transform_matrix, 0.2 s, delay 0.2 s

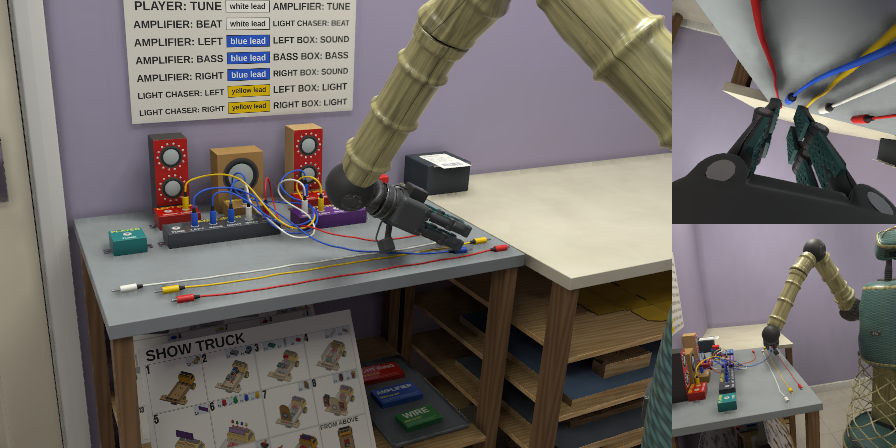R 619 -418 43, -57 -69 -45, 77 -64 0, 21. Base. Camera 131 739 503, 51 -79 -34, -83 -55 3
matrix: 0.288 0.767 -0.574 0.619 0.342 -0.642 -0.687 -0.418 -0.895 0.002 -0.447 0.043; gripper: 0.021
base: 0.000 0.000 0.000

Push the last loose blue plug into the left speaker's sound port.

matrix: 0.289 0.767 -0.573 0.617 0.342 -0.642 -0.686 -0.420 -0.894 0.002 -0.448 0.031
